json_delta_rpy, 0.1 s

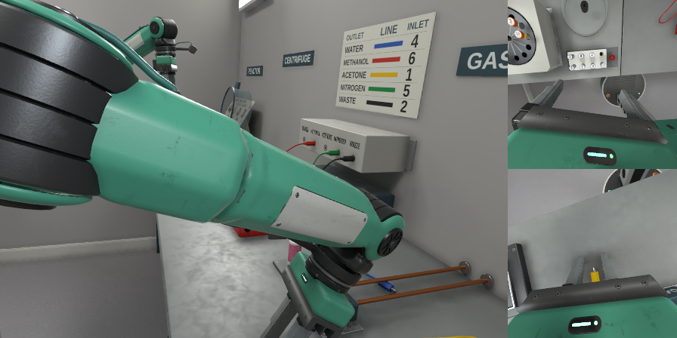R 475 -485 17, -50 7 -86, 14 99 0, 32. L 402 396 309, 10 -2 -99, -25 -97 -1, 110. Base. Camera 316 -828 360, 31 92 -25, 95 -30 6

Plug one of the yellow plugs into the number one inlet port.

{"right": {"position": {"x": 5.2, "y": -0.7, "z": 0.2}}}
